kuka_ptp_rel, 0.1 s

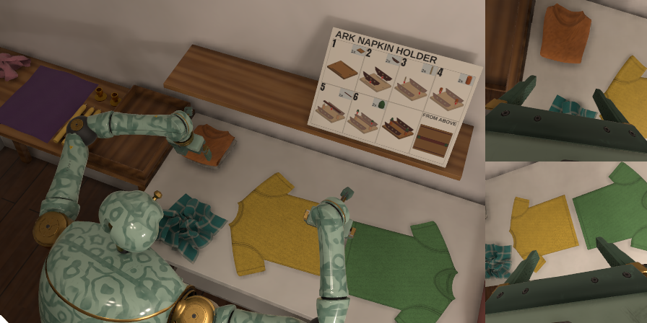R joints 129 74 -75 103 139 -122 64, 535 -403 272, 41 10 -90, 16 -99 -4, 110. L joints 127 29 -94 93 121 -107 106, 624 127 173, 34 4 -94, 14 -99 0, 110. Torso joints 155. Base. Camera -330 -647 1648, 53 32 -78, 52 -85 1

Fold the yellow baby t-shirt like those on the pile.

R: PTP_REL {A1 0.13, A2 0.22, A3 -0.42, A4 0.06, A5 0.18, A6 -1.22, A7 0.45}
